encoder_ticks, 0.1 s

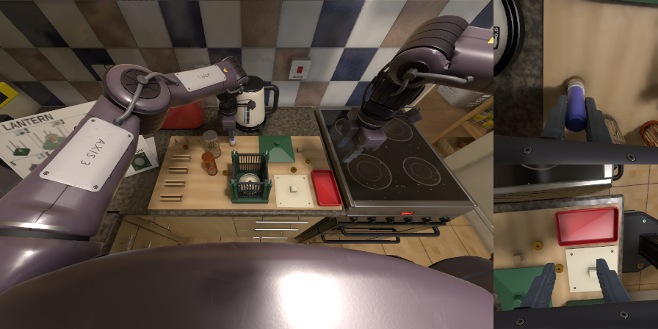R joints 135 58 -131 114 -80 20 49, 433 -301 223, -1 0 -100, -100 -1 1, 48. L joints 95 -3 -126 40 -68 30 47, 634 66 89, 0 0 -100, -100 1 0, 20. Torso joints 841. Base. Head 0 57. Camera 127 -2 628, 54 0 -84, 0 -100 0
3587,2713,556,3346,1134,2273,2603,48,3128,2009,611,2501,1271,2394,2588,20,841,0,0,2048,2049,2699

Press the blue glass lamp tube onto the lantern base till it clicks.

3587,2713,556,3346,1134,2273,2603,48,3128,2008,610,2501,1271,2395,2587,10,841,0,0,2048,2050,2699
